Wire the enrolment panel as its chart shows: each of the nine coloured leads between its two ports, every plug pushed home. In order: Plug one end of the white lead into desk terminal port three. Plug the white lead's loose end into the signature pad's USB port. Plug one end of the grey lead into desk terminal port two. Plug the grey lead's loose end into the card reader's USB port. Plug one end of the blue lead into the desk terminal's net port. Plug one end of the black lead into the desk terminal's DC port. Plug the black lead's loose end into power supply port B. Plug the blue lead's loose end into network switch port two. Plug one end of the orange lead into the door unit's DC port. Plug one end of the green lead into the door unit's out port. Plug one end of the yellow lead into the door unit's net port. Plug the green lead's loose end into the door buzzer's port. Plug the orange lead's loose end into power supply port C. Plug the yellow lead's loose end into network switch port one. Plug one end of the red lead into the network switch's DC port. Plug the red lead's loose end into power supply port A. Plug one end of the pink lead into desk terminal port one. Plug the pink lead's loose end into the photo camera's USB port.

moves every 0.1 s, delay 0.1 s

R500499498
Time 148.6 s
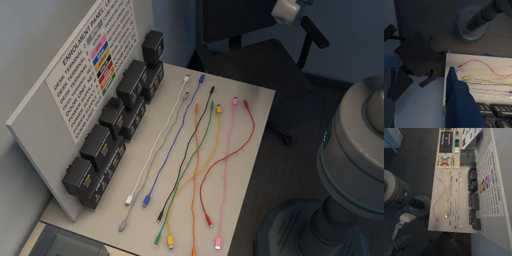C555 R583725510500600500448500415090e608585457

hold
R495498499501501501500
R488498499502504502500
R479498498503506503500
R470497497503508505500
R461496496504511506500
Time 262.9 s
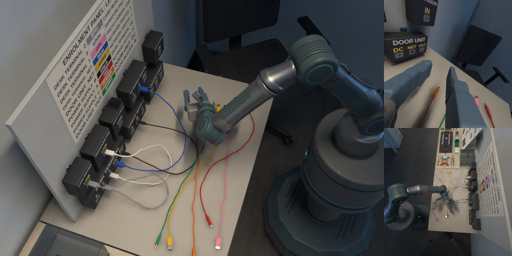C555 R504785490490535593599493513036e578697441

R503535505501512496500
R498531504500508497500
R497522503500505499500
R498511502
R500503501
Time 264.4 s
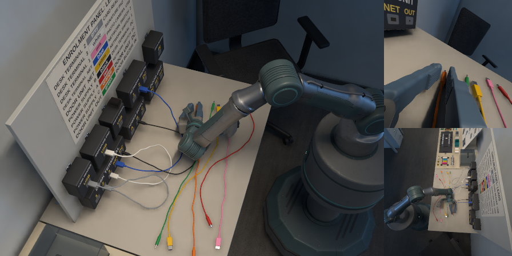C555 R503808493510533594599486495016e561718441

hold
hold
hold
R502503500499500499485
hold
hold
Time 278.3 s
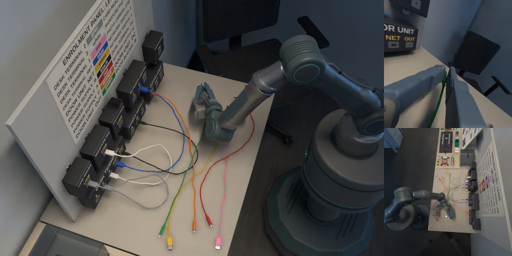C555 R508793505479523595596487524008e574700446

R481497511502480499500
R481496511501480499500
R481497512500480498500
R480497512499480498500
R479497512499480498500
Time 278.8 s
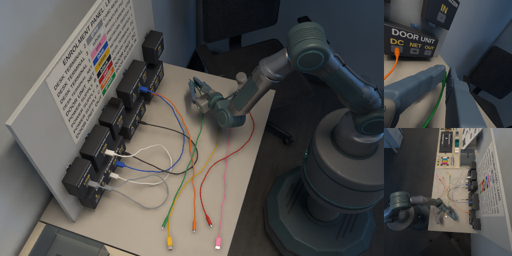C555 R498792510448522583582484556008e578696454

R479498513499480497500
R479498513499480497500
R479499513500480496500
R479501513500480495500
R479505513501482495500
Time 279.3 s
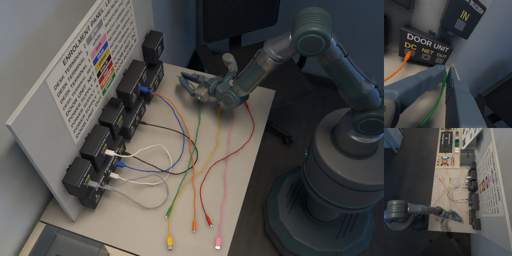C555 R486792516424527559556481580008e582693466

R480508512502485495500
R483513509501489496500
R487514506501493497500
R492509503
R495502502500499499500
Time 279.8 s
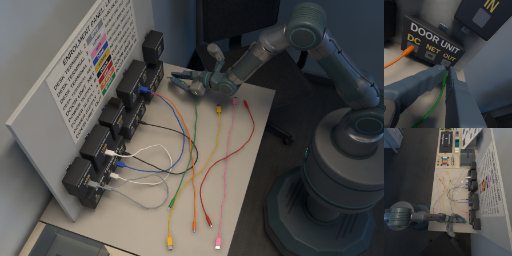C555 R477798521416532543537476590008e581697476

R498498501
R499498501
hold
hold
hold
R496498502501502503500
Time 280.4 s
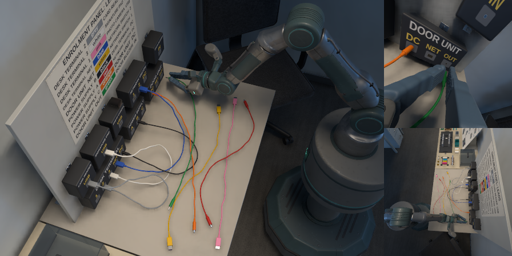C555 R476798522416533543536476590008e580698477

R490498504501503505500
R488499504501503504500
R491498503
R495497503
R496498502
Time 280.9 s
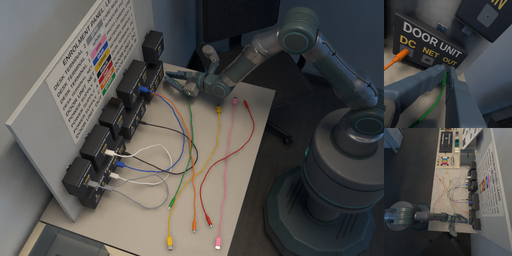C555 R471798523416529546540477588008e576701477

R495498503
R494498503
R494499503
R493498503
R491498504
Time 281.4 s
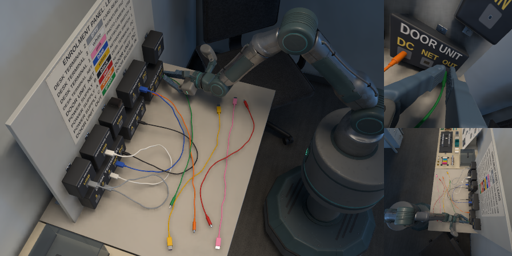C555 R470798524416529546540477589007e576702477

R489498505
hold
hold
hold
hold
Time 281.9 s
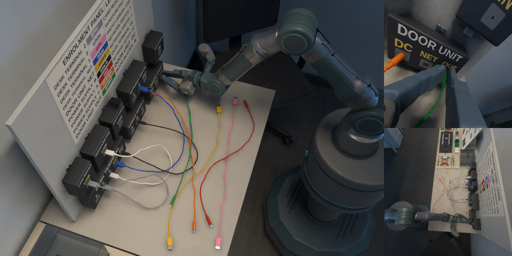C555 R468798524416530546540477589007e575703477

R497499502
R499499501501500502510
R500499501501500501509
hold
R501498500500500501500
R502496499
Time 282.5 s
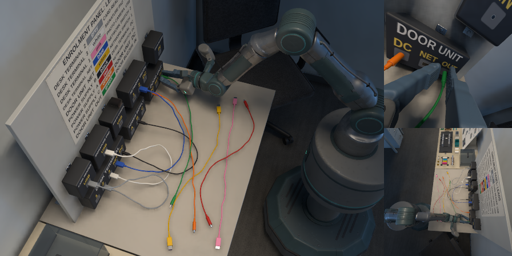C555 R468798524416529546540476588017e575703477

R507488497
R515478493499502501500
R526473487498505502500
R534476482496509503500
R537485479495513503500
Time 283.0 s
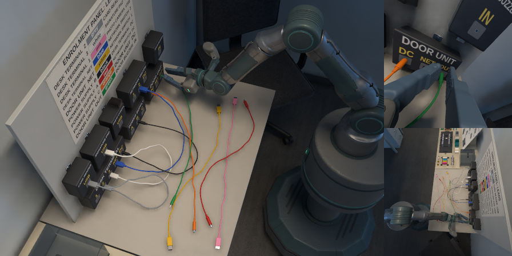C555 R473792522417528548543478587016e580697474

R537494479495517503500
R536501480496518503500
R536503480497519503500
R535503481497519502500
R535503480497519501520
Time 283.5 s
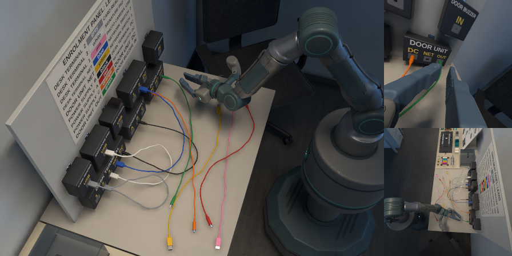C555 R492789511431527567567487574016e585690461

R535504481498519501500
R534504482499519500500
R533504483499519500500
R532503483498520500500
R530504483498520500500
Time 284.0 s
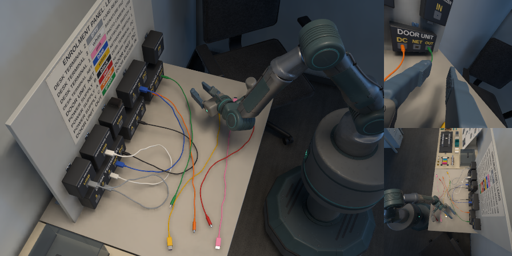C555 R509791501456529585587490549036e585690449

R529505484497519499500
R528506485497519499500
R527508486497519499500
R522512488497517498500
R517516491497515497500
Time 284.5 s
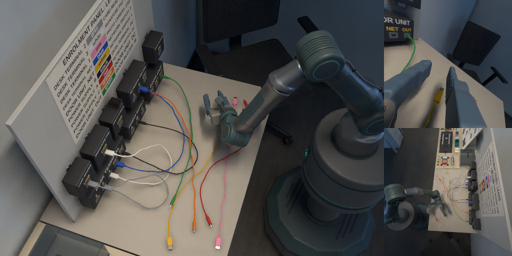C555 R523793493486533593598491518036e582693441

R510518496498511497500
R505518499499507497500
R503511501
R502504500500501499500
R501499500
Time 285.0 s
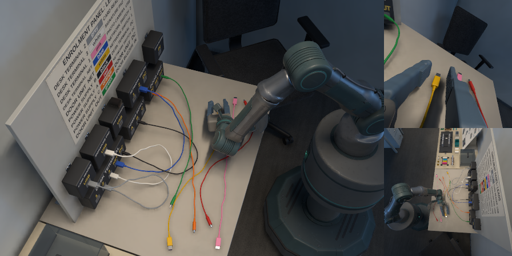C555 R527802490504535593599487501036e576699439

hold
hold
hold
R498506500500500500484
R495513499
R495515499500499500500
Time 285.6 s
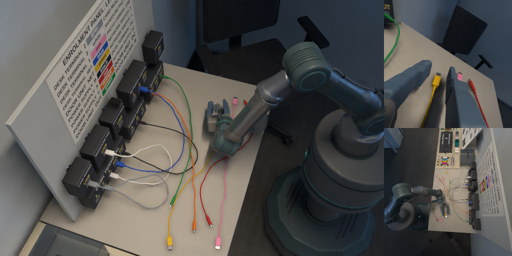C555 R527803490504535593599486501033e575700439

R498511500500499501500
R501508501
R502506501
R501503500
hold
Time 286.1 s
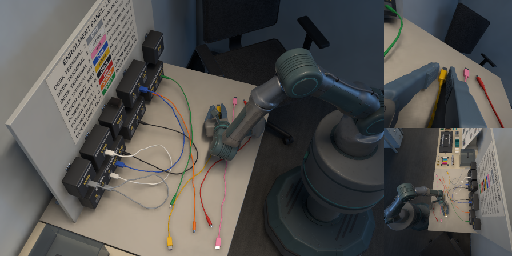C555 R525809490503535594599487502020e571705438

R501502500
hold
R502502500499500499480
hold
hold
hold
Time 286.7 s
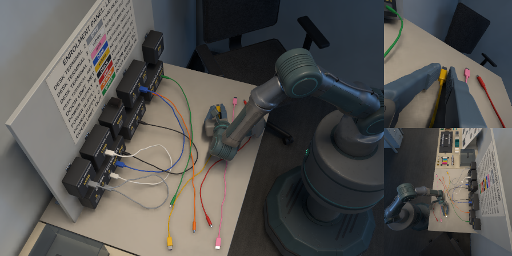C555 R525809490503535594599488502016e571705438

R503499500
R502487500500498500500
R502473502501494501500
R506464510501489502500
R511466521502484501500
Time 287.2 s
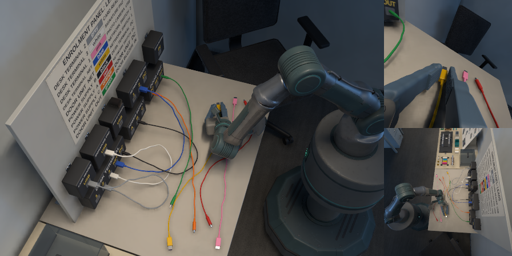C555 R525804490499535594599488505015e574701439

R517476533503482499500
R517487540502481498500
R505494536500481499500
R489496526499481500500
R473496515498481501500
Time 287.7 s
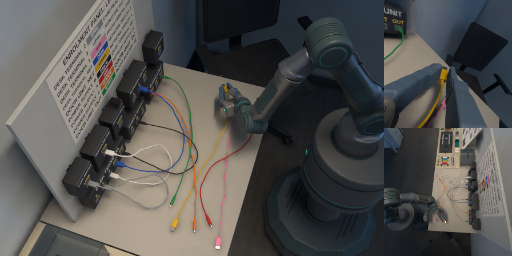C555 R531794506470534589592487536015e589687450

R463496510498480502500
R456497505497480503500
R451497502498480503500
R447497499499480503500
R445497498499479503500
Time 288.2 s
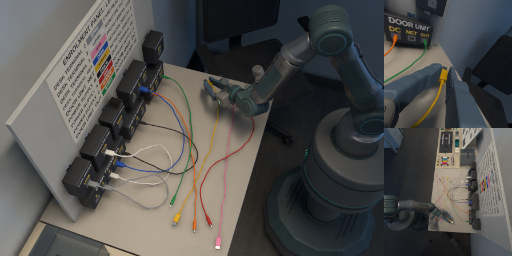C555 R512793511441535573575491566015e591686459

R443497498500479502500
R444498498501480501500
R448502498502481500500
R454506500503483499500
R467511502502488498500
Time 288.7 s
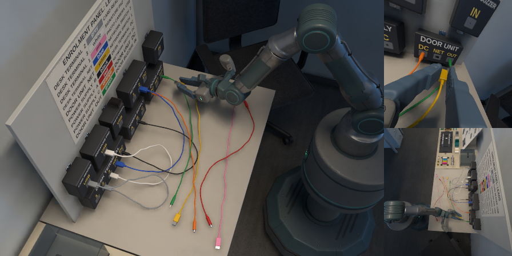C555 R483794510419534548548491587015e585691468

R480513502501493498500
R490508502
R494502502
R497498501
R499498501
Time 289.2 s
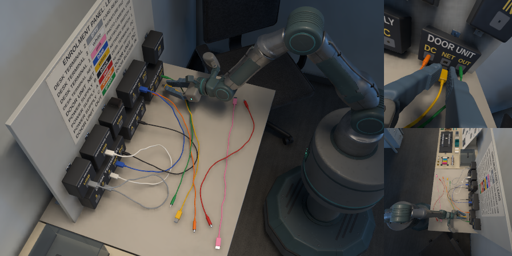C555 R473799511415535539537488592015e579697472

hold
hold
hold
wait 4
R495498502500499500500
R490497503500498500500
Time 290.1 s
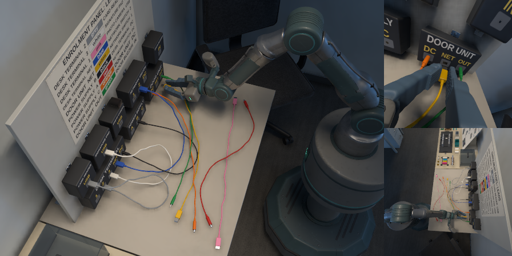C555 R472799512415535539537488592015e579697472

R489498504500498500500
R492498503
R495498502
R496498502
R495498502
